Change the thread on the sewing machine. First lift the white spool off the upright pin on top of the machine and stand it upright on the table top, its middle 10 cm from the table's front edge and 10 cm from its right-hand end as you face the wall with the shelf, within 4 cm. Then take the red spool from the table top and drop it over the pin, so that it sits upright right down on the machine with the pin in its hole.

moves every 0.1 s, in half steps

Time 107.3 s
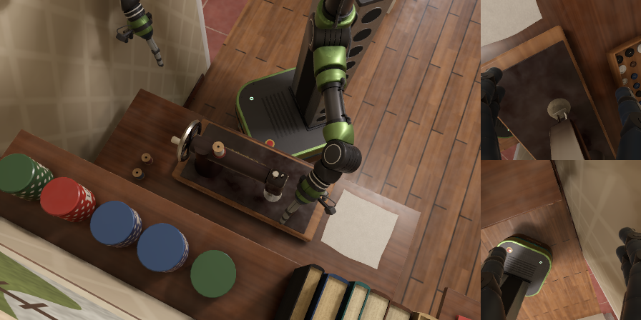C572 R420774430487599491423495563126t500425646i512574647m488574647e490707484 L546774297496598480417486446126t500575645i512426647m488426647e560715404

R501498502t500501500i500499500m500499500 L501498502
R509496495498498501500t500509500i500491500m500491500 L504496501499500498500
R518490484494496502500t500512500i500488500m500488500 L508492497499502496500
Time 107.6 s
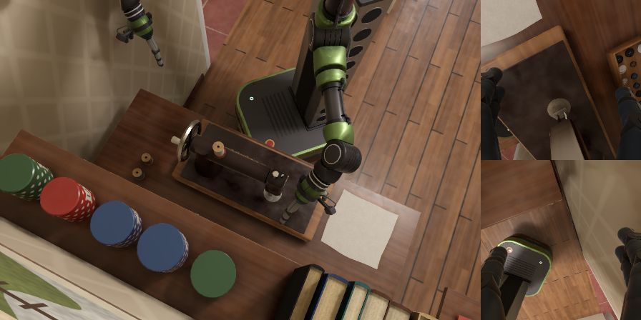C572 R420774430487599491423495563125t500428646i512570647m488570647e490707484 L546774297497598480417486446126t500575645i512426647m488426647e560715404

R537482464487490504500t500511499i500489499m500489499 L515484493496504493500
R555472444481486506500t500510499i500490499m500490499 L525474485494506487500
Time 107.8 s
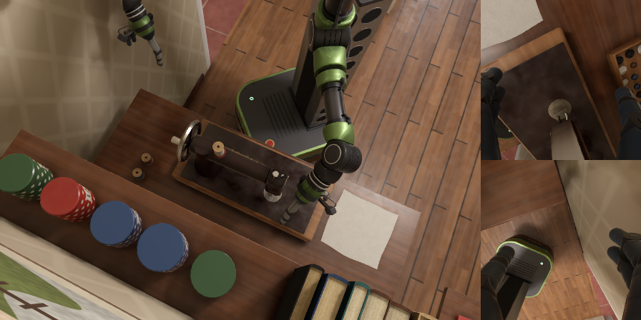C572 R421773428486598489422496562107t500437646i512562647m488562647e492708484 L547773296498598479417487446126t500575645i512426647m488426647e560715404

R574464425475482508500t500511500i500489500m500489500 L535460480491508480500
R584456412472478510500t500512500i500488500m500488500 L545448472489510472500
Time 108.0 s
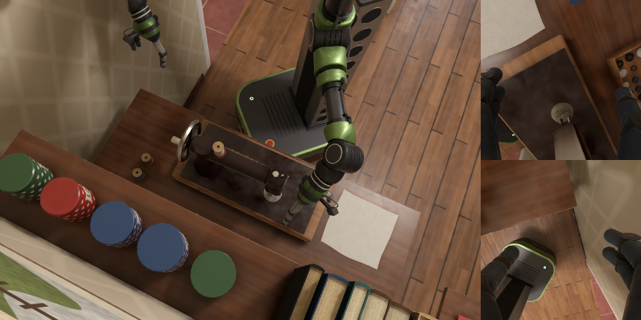C572 R427770422485597482419498559095t500443645i512555646m488555646e496710485 L550771295502597477415489448126t500575645i512426647m488426647e560715403

R591454406468476511500t500512500i500488500m500488500 L553438469489510468500
R592454404468476511500t500512500i500488500m500488500 L557432470489510466500
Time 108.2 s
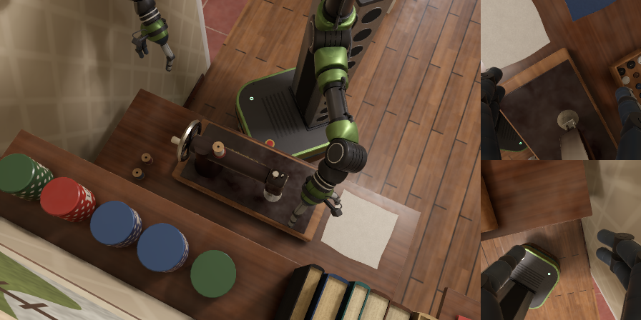C572 R434767415484595473415500553080t500451645i512548647m488548647e501711486 L554767292509596474413495451126t500575645i512426647m488426647e560715402

R592454404468476511500t500512500i500488500m500488500 L561428473490508465500
R592454404468476511500t500508500i500493500m500493500 L562426477490508463500
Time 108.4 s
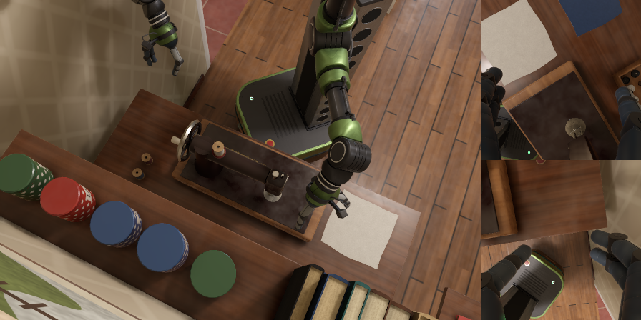C572 R441763406483592464412502548065t500458646i512541647m488541647e504712486 L558761290517594471411502454126t500575645i512426647m488426647e560715400

R593454405465476510500t500508499i500494499m500494499 L563424479490506463500
R590452404465476510500t500503500i500496500m500496500 L561422481490504463500
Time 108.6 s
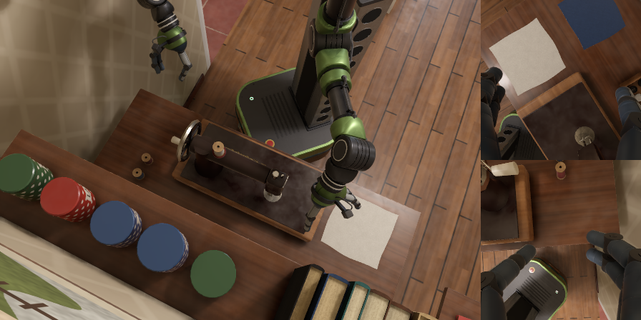C572 R448759399483588455409503541057t500463645i512537646m488537646e508713487 L564755288526591468411510455126t500575645i512426647m488426647e560715399

R590454404465476510500t500507499i500494500m500494500 L561422486492502465500
R590454404468476511500t500517496i500487498m500487498 L562420490494502464500
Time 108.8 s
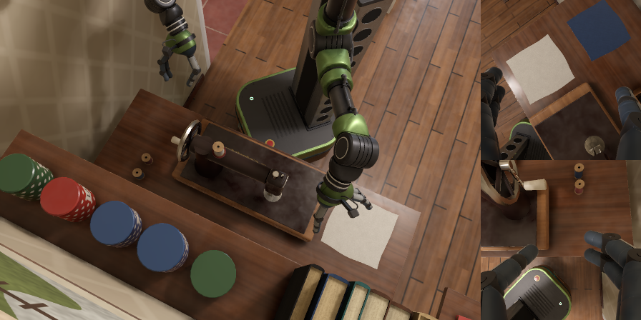C572 R455755391484583446406504535051t500465645i512534646m488534646e510713487 L569749286535587465412517456126t500575645i512426647m488426647e560715398

R590454404468476511500t500504500i500497500m500497500 L562420496494500464500
R592454404468476511500t500495502i500503501m500503501 L563418498495500466500
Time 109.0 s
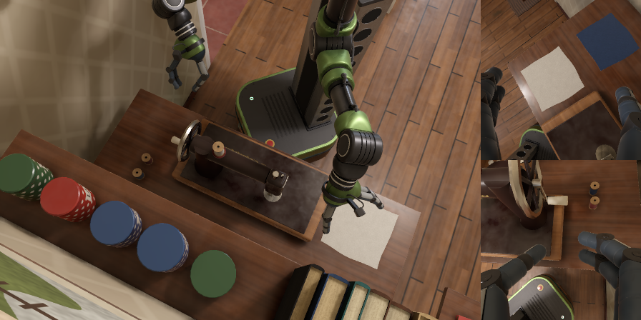C572 R462752383485578439404504529035t500475643i512527645m488527645e511713487 L574743286543583464414525456126t500575645i512426647m488426647e560715397

R592454404466474511500t500491502 L562416502495498466500
R592454404466474511500 L561416507495496466500
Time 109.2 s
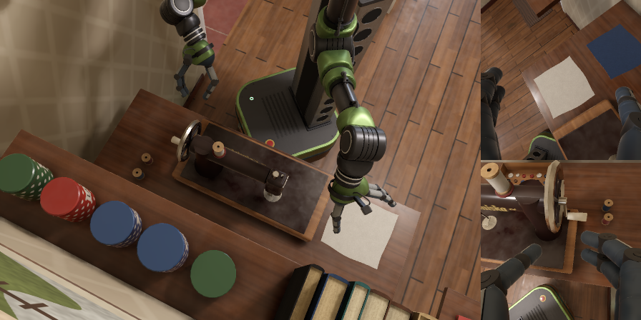C572 R470748375487571431402503522047t500468645i512532647m488532647e512713486 L579736285550578463417532455126t500575645i512426647m488426647e560715396

R583460409465474510500i500501500m500501500 L559416512495494468500
R571468417467476509500 L556418517497492467500
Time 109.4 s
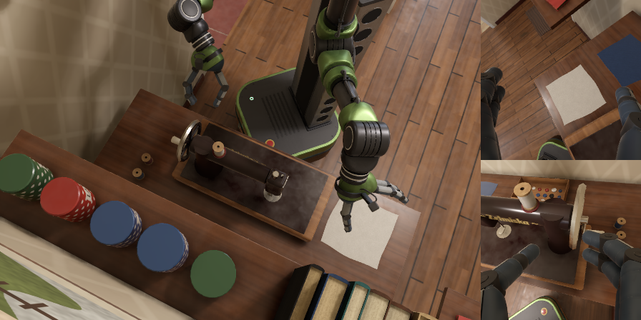C572 R477745367490564424401502515050t500466645i512533647m488533647e513713484 L584730286558573463420539454126t500575645i512426647m488426647e560715395

R556486416473480507500 L553422518499492471500
R545502409 L546430518498492475500
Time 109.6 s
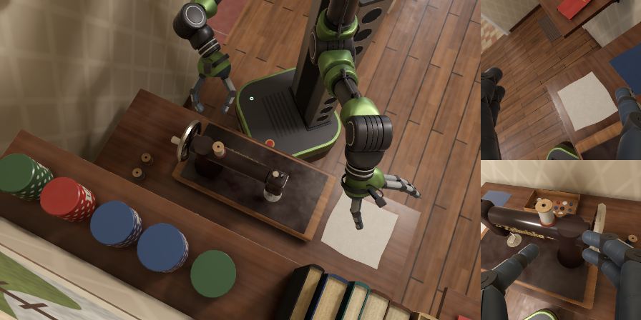C572 R482743360494558419400501508050t500466645i512533647m488533647e512712481 L588723287564567464425546452126t500575645i512426647m488426647e560715394

R531516411491494503500 L535446516498494482500
R519522424 L525462513499494485500
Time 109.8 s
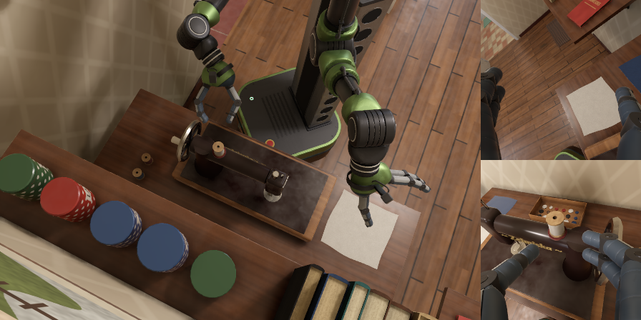C572 R485744352495555417400500506050t500466645i512533647m488533647e511711476 L591718289569563464429549451126t500575645i512426647m488426647e560715393

R509518451 L516476509
hold
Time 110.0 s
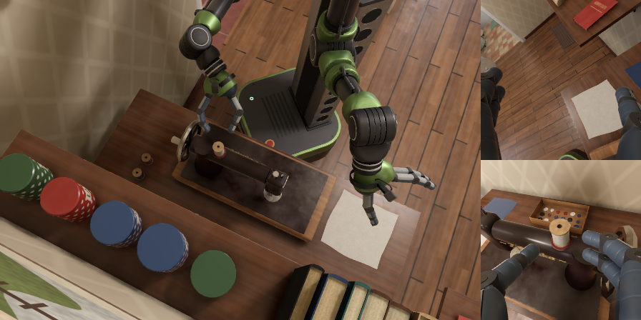C572 R486746347495554416400500506050t500466645i512533647m488533647e509710472 L593716289571561465431552450126t500575645i512426647m488426647e560715393

hold
R501500502
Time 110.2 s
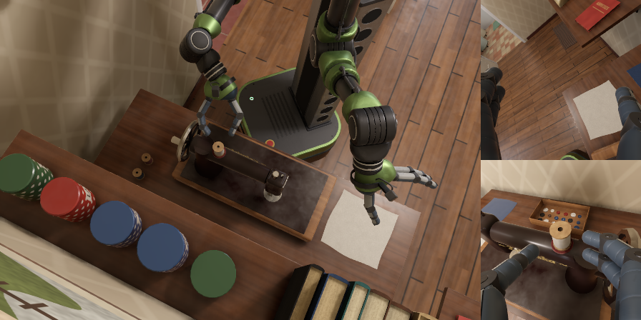C572 R486746345495554416400500506050t500466645i512533647m488533647e509709471 L593715289572561466431552449126t500575645i512426647m488426647e560715393

hold
hold
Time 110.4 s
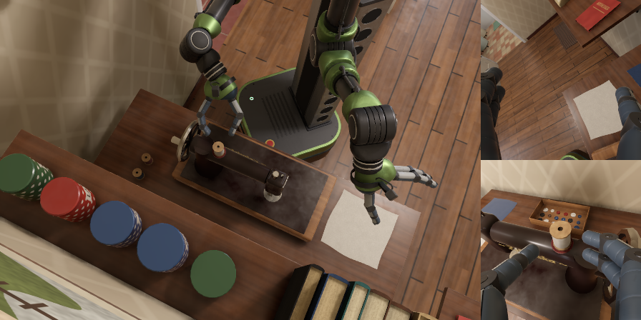C572 R486746346495554416400500506050t500466645i512533647m488533647e509709471 L593715290572561466431552449126t500575645i512426647m488426647e560715393

hold
hold
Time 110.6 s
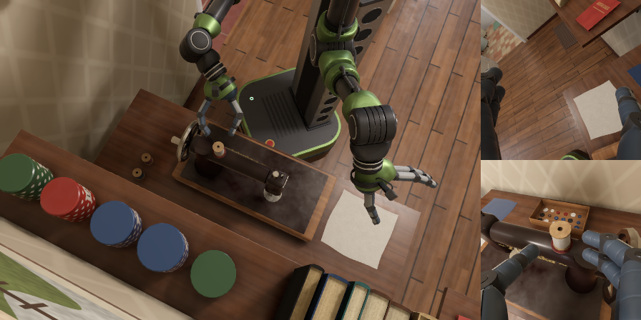C572 R486746346495554416400500506050t500466645i512533647m488533647e509709471 L593715289572561466432552449126t500575645i512426647m488426647e560715392

R503498503 L503498503
L504498505
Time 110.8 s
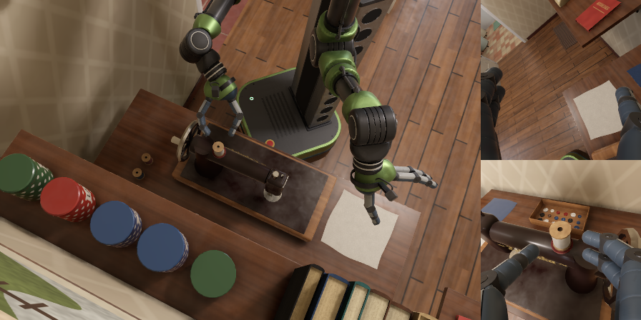C572 R486746345495554416400500506050t500466645i512533647m488533647e509709471 L593715289572561466432552449126t500575645i512426647m488426647e560715392

hold
R502498506 L502498506
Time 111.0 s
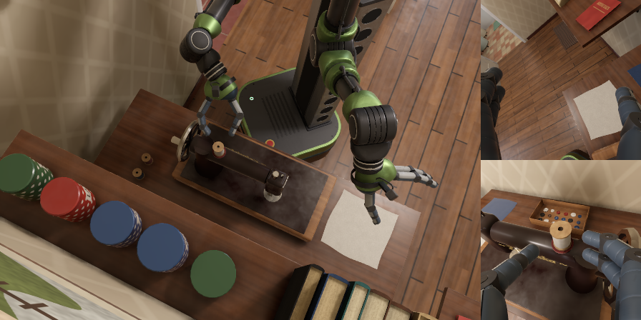C572 R486746346495554416400500506050t500466645i512533647m488533647e509709471 L593715290572561466431552449126t500575645i512426647m488426647e560715393

R501498504
hold
hold
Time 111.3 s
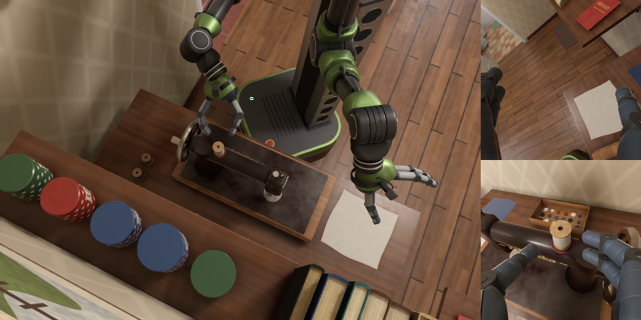C572 R486746346495554416400500506050t500466645i512533647m488533647e509709471 L593715290572561466431552449126t500575645i512426647m488426647e560715393

R500504494t500505500i500495500m500495500
R501512483
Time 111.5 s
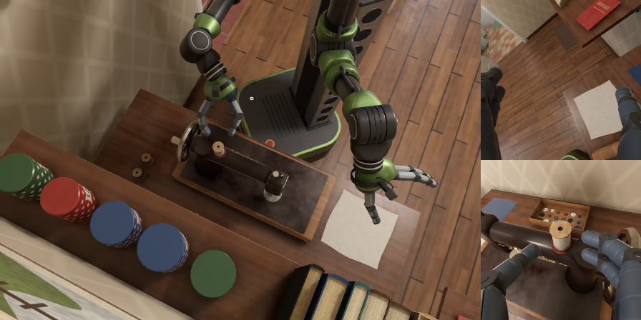C572 R486747345495554416400500506045t500468645i512531647m488531647e509709471 L593715290572561466431552449126t500575645i512426647m488426647e560715393

R499524466t500501500i500499500m500499500
R498532456t500504499i500496499m500496499
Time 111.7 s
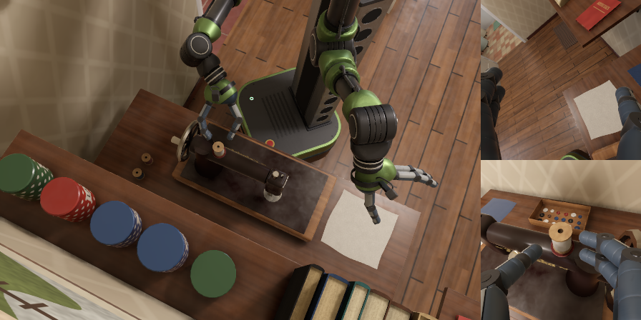C572 R486749342495554416400500506043t500469645i512529647m488529647e508708469 L593715290572561466431552449126t500575645i512426647m488426647e560715393

R498530456t500502500i500498500m500498500
R496526463t500505499i500496499m500496499
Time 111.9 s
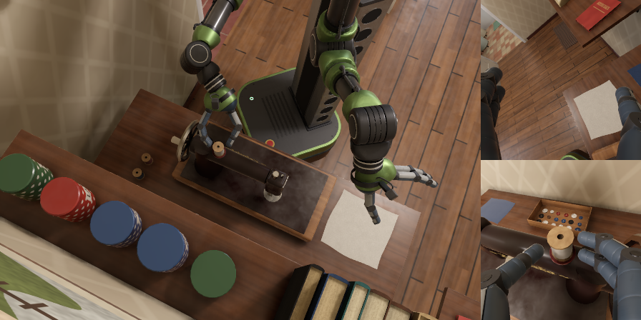C572 R486752338495554416400500506038t500472645i512527646m488527646e507706465 L593715290572561466431552449126t500575645i512426647m488426647e560715393

R499516479t500499500i500501500m500501500
Ri500501500m500501500
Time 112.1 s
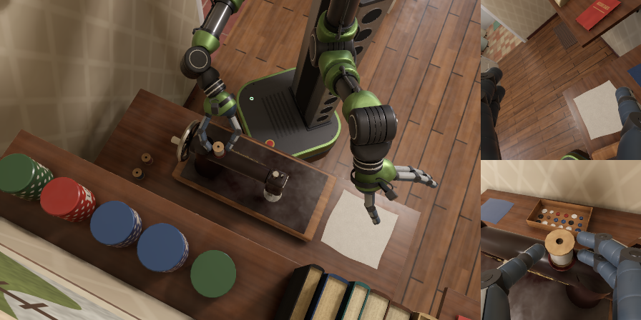C572 R486753336495554416400500506038t500472645i512527646m488527646e506705462 L593715290572561466431552449126t500575645i512426647m488426647e560715393

R502500499t500498501
Rt500503501i500497501m500497501
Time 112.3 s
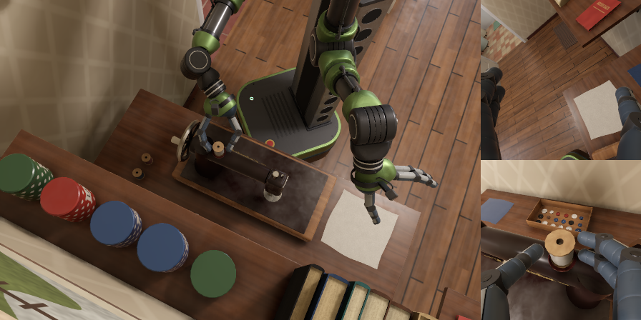C572 R486753336495554416400500506039t500471645i512528646m488528646e506705461 L593715290572561466431552449126t500575645i512426647m488426647e560715393

Ri500496500m500496500
Rt500505500i500495500m500495500
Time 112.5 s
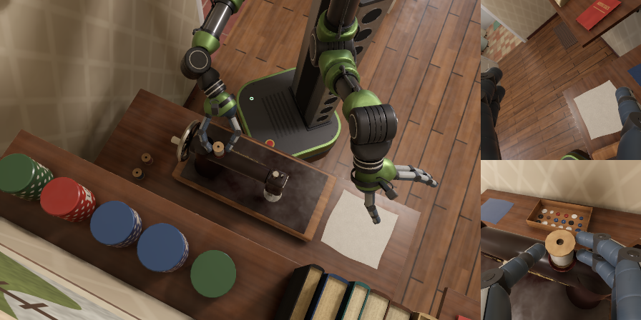C572 R486753336495554416400500506034t500474646i512525647m488525647e506705461 L593715290572561466431552449126t500575645i512426647m488426647e560715393

Rt500505500i500495500m500495500
Rt500505500i500495500m500495500
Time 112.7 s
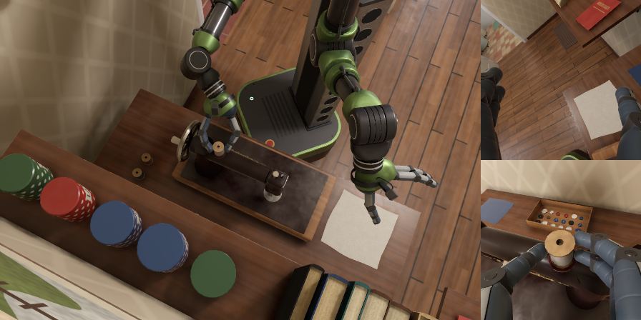C572 R486753336495554416400500506028t500477646i512522647m488522647e506705461 L593715290572561466432552449126t500575645i512426647m488426647e560715393

Rt500505500i500495500m500495500
Rt500501500i500495500m500499500
Rt500502500i500499500m500499500
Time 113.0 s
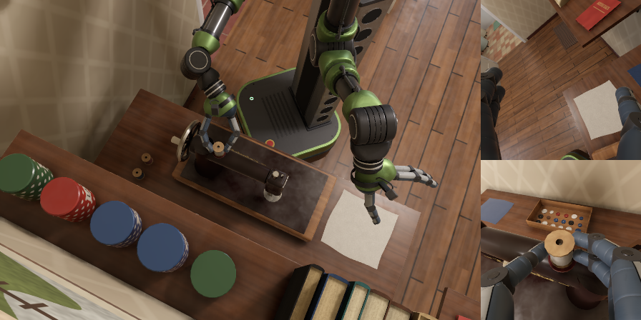C572 R486753336495554416400500506025t500478646i512520647m488521647e506705461 L593715290572561466431552449126t500575645i512426647m488426647e560715393

Rt500505498i500498499m500496499
Rt500509497i500495498m500494498
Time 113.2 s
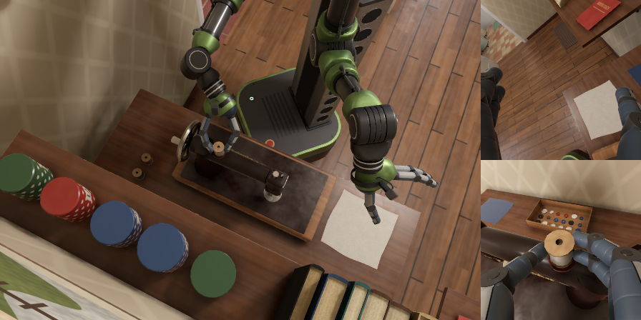C572 R486753336495554416400500506025t500478646i512520647m488521647e506705461 L593715290572561466431552449126t500575645i512426647m488426647e560715393

R501496502t500510497i500493498m500492498
R501486502
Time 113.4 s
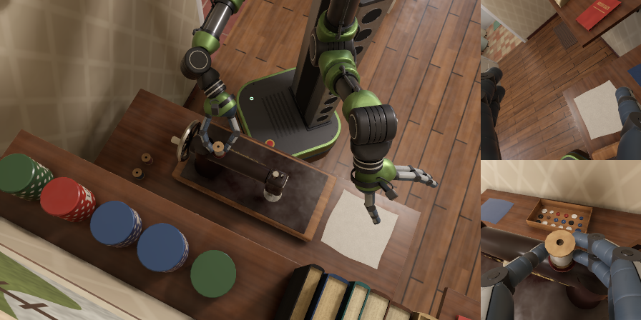C572 R486753336495554416400500506024t500479645i512520647m488521647e506705461 L593715290572561466431552449126t500575645i512426647m488426647e560715393

R501474502i500493498m500492498
R501454504
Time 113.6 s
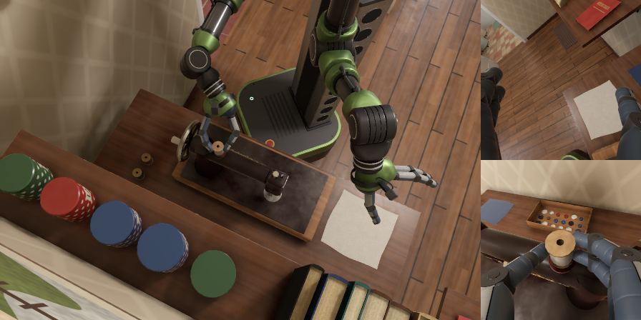C572 R485752336495554416400500506023t500480645i512520647m488521647e506705461 L593715290572561466432552449126t500575645i512426647m488426647e560715393

R501442504
R501438504500500500500
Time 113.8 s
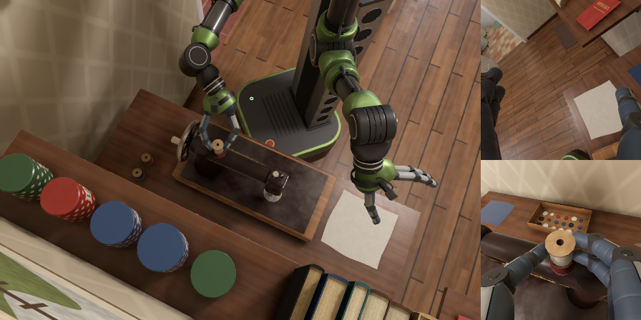C572 R486748336495554416400500506023t500480645i512520647m488520647e506705462 L593715290572561466432552449126t500575645i512426647m488426647e560715393

R501448502
R501466502
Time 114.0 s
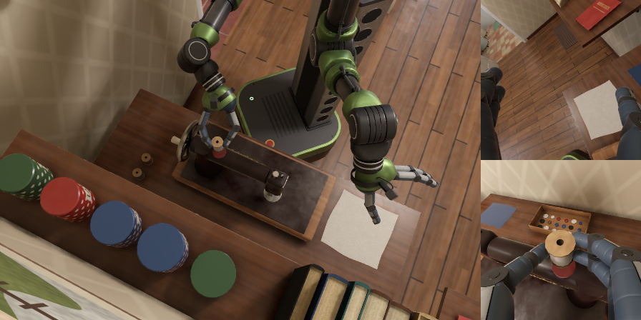C572 R486743336495554416400500506023t500480645i512520647m488520647e506705463 L593715290572561466432552449126t500575645i512426647m488426647e560715393

hold
hold
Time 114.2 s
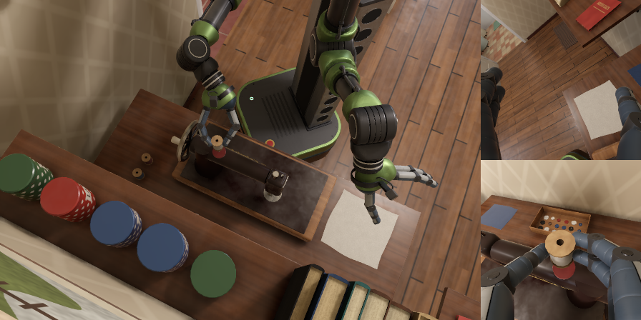C572 R485741336495555416400500506023t500480645i512520647m488520647e506705463 L593715290572561466432552449126t500575645i512426647m488426647e560715393

hold
hold
R493498517500502500500
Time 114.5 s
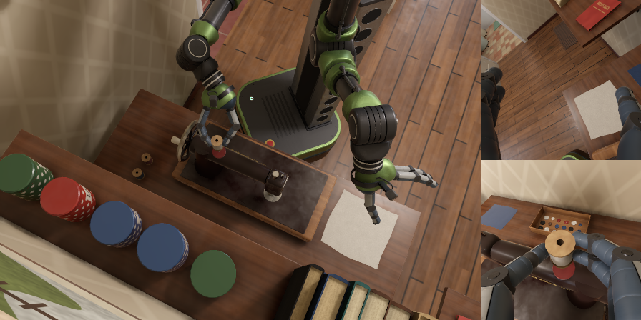C572 R485741336495555416400500506023t500480645i512520647m488520647e506705463 L593715290572561466431552449126t500575645i512426647m488426647e560715393

R480496534500504500500
R460494562500508500500
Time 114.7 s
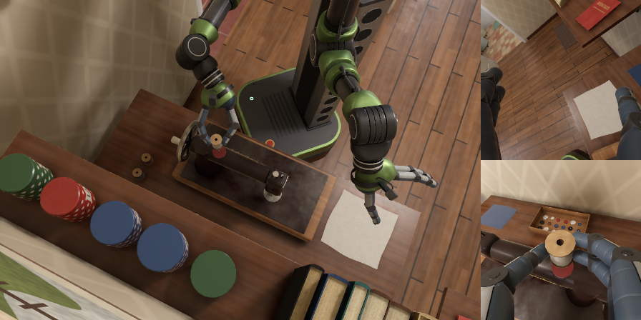C572 R484741338495555416400500506023t500480645i512520647m488520647e506706464 L593715290572561466431552449126t500575645i512426647m488426647e560715393

R440492586500512500500
R427492603500514500500
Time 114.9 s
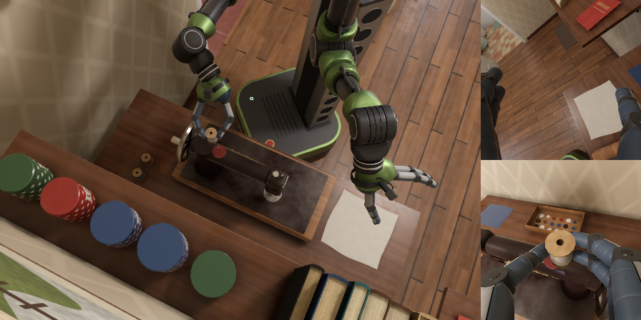C572 R480740343492555417400500509023t500480645i512520647m488520647e507708468 L593715290572561466431552449126t500575645i512426647m488426647e560715393

R417492610500516500500
R409496611501518502500
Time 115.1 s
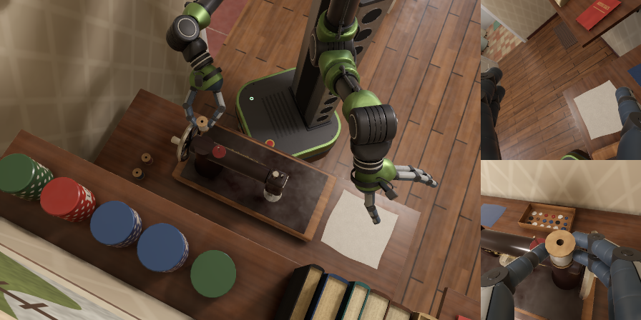C572 R473740352489555417401500513023t500480645i512520647m488520647e507710474 L593715290572561466432552449126t500575645i512426647m488426647e560715393

R401502607501518502500
R395510601501518502500
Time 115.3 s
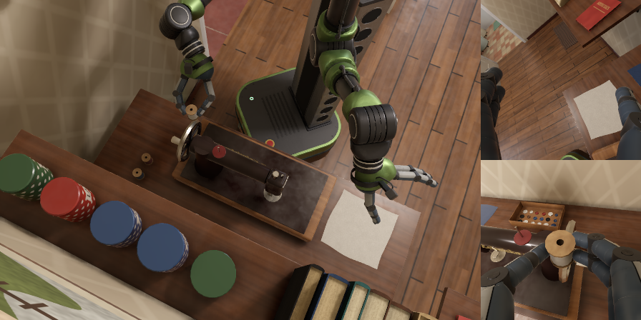C572 R466740360485555418402500518023t500480645i512520647m488520647e508711479 L593715290572561466431552449126t500575645i512426647m488426647e560715393

R388516593500520500500
R383522584500520500500
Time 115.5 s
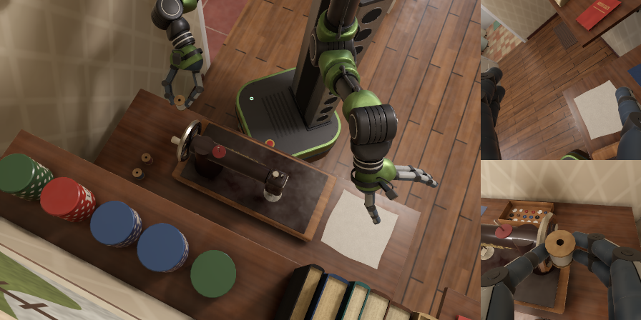C572 R457741368481555419403499523023t500480645i512520647m488520647e507712482 L593715290572561466431552449126t500575645i512426647m488426647e560715393

R381528578500522500500
R377532573501520502500
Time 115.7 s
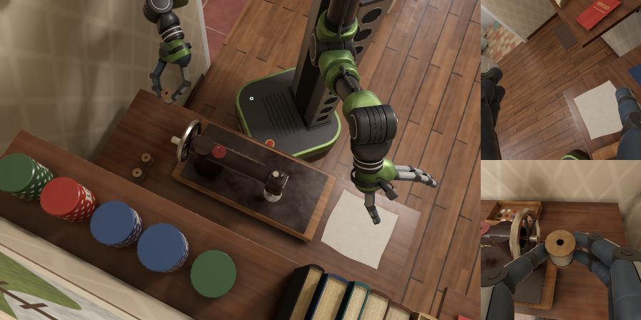C572 R447743374476555420404500528023t500480645i512520647m488520647e506712483 L593715290572561466431552449126t500575645i512426647m488426647e560715393

R378532569501520502500
R379532566501520502500
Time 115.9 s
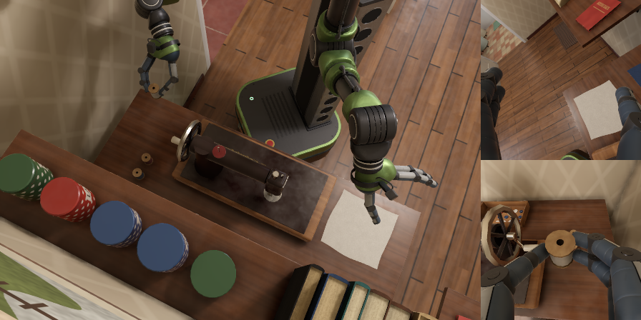C572 R437746379472555421406499533023t500480645i512520647m488520647e503711483 L593715290572561466431552449126t500575645i512426647m488426647e560715393

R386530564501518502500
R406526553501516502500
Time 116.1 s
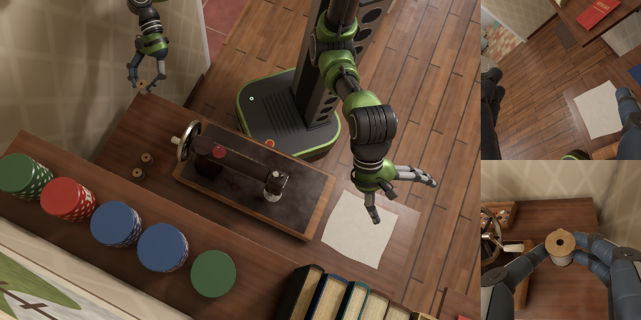C572 R427749384468555423408499538023t500480645i512520647m488520647e499710483 L593715290572561466431552449126t500575645i512426647m488426647e560715393

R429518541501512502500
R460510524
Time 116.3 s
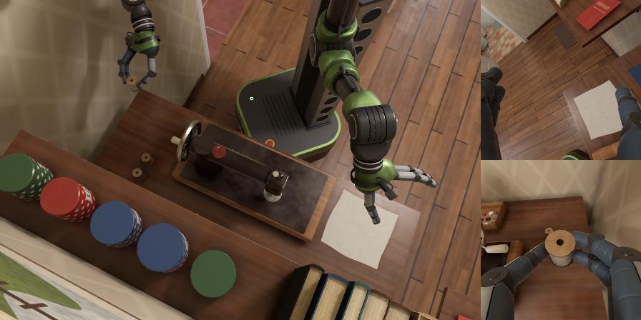C572 R420751387465555424409499541023t500480645i512520647m488520647e496709483 L593715290572561466431552449126t500575645i512426647m488426647e560715393

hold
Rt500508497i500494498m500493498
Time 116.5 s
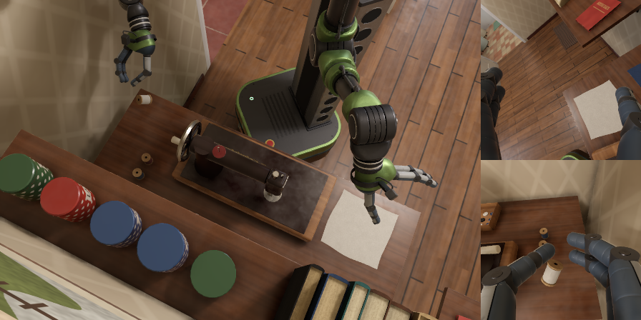C572 R418751389464555425409499543011t500486644i512514645m488515645e495709483 L593715290572561466431552449126t500575645i512426647m488426647e560715393

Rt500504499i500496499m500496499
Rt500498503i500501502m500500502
